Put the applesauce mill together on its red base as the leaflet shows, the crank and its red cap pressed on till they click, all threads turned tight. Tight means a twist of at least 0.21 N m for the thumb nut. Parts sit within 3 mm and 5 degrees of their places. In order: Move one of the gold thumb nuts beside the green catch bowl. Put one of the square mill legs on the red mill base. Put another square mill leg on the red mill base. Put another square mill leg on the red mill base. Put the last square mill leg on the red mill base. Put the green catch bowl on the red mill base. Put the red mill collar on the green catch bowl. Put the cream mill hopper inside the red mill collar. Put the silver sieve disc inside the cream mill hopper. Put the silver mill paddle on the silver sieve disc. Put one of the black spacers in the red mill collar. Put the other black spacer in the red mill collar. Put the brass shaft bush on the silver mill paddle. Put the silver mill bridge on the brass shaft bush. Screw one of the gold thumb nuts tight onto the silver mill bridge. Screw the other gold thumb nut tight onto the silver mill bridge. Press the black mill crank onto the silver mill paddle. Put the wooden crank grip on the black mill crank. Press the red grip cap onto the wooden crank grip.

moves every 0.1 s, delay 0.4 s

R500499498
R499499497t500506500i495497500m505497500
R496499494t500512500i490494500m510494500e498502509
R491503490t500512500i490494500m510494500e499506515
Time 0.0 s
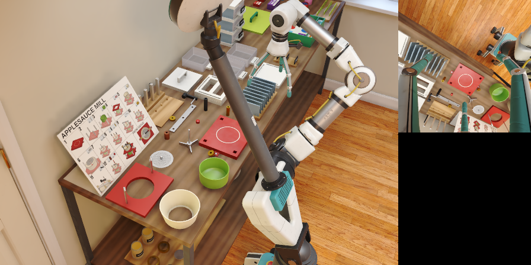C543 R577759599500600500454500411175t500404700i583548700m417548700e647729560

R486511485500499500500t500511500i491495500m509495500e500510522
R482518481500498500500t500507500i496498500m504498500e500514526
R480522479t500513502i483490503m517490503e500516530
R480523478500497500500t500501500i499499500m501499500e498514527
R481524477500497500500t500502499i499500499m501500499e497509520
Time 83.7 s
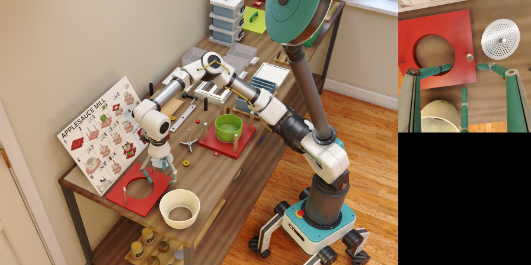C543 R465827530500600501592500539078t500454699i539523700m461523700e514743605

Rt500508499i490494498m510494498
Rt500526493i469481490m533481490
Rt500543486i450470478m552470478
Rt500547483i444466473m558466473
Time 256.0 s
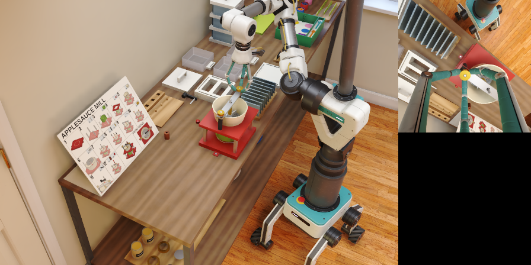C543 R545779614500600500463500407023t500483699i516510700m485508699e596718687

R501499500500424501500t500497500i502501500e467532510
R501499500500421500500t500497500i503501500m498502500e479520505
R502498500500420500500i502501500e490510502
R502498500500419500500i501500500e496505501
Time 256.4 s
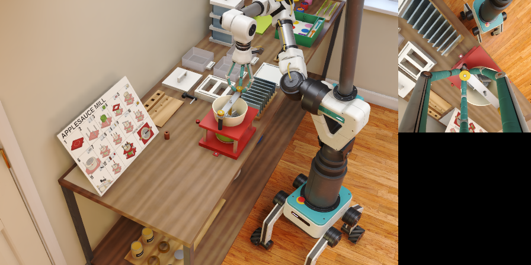C543 R546778614500600500486500401026t500481699i517511700m482508700e592722689

R501499499500419500500e500501500
R502499499500419501500e500501500
R502499499500419501500e498503501
R501498500500419501500e498502501
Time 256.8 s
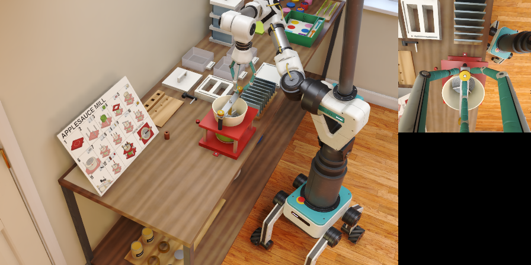C543 R545779614500600499565499424032t500478699i520512700m481511700e583730692

R501498500500419500500e500500500
R501499500500419500500e498502500
R502499499500419500500e499503501
R502499499499419500500e500502501
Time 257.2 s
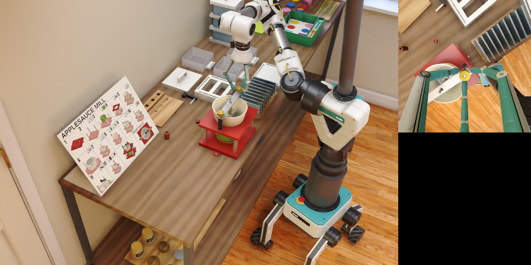C543 R545779614500600500600500502033t500478699i520512700m480511700e583730692

R502498500499419500500e502499500
R502498500500419500500e499502501
R501499500500419500500e498503501
R501499499500419500500e499503501
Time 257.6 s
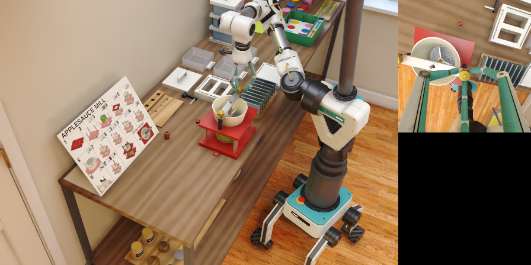C543 R545779614501600500570500571033t500478699i520512700m480511700e582730692

R501499499500419500500e500502501
R502498500499419500500e499504502
R502498500499418500500e499503502
R501499500500418500500e498504502
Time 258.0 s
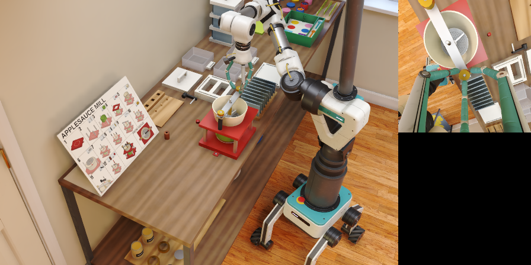C543 R546778614501600500490500599033t500478699i520512700m480511700e582730691

R501499500500419500500t500503500i497498500m503498500e496506502
R502499499500419500500t500505500i495497500m505497500e483519503
R502499499500423500500t500505500i495497500m505497500
R501499500500443500500t500501500i495497500m505497500e470530503
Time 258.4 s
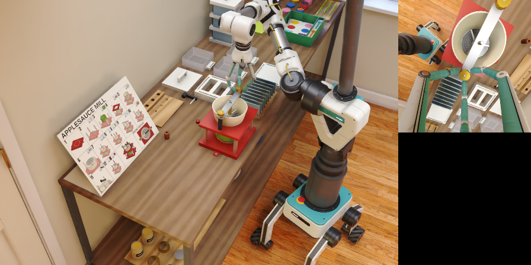C543 R545778614500600500411500545033t500478699i520512700m480511700e582730692

R500499500500471500500t500502499i496498498m505499498
R502498500500511500500t500506498i491494497m510497497
R502498499500544500500t500511496i487491494m514496495e533471498
R502498499500567500500t500508498i489492496m511497497
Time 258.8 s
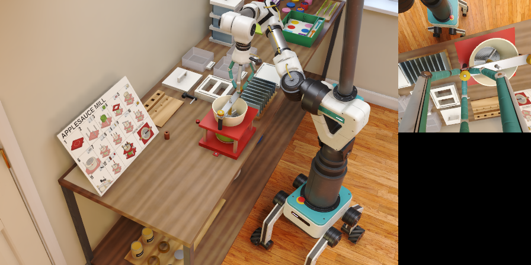C543 R546778614500600500405500470026t500481700i517510700m483509700e578734692

R502498499500577500500i488494496e546458491
R502498499500580501500i487494496m509496497e531472493
R501498500500581501500e518484495
R501498500500582500500e508494498
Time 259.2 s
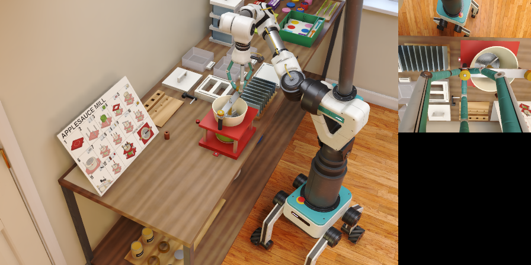C543 R545779614500600500412500453023t500483699i517509700m485508700e578735692

R501498500500582500500e502499499
R501498499500582500500e498503501
R501498499500582500500e496505502
R501498500500582500500e500502501
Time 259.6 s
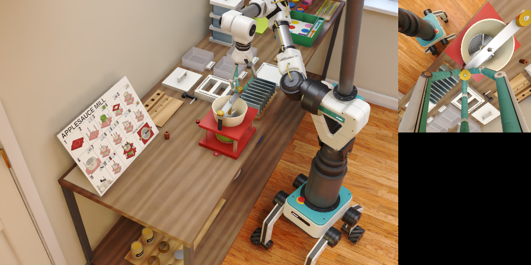C543 R545779614500600500407500536022t500483699i517509700m486508700e589723690

R501499500500582500500e501501500
R501498500501583500500i486495496m509495497e500502501
R501499500501583500500e498504501
R501498500501582500500e497504502
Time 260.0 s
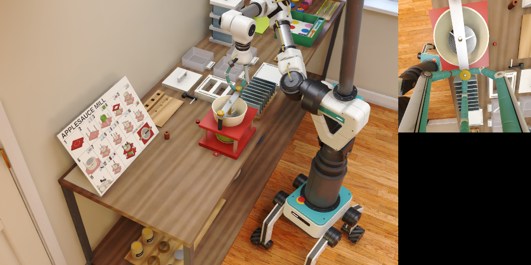C543 R545779614501600500469500595022t500483699i517509700m486508700e590723690

R502498500500582500500e499504502
R502498500500582500500e502500501
R502499500500582500500e502500501
R502498500501582500500e500501501
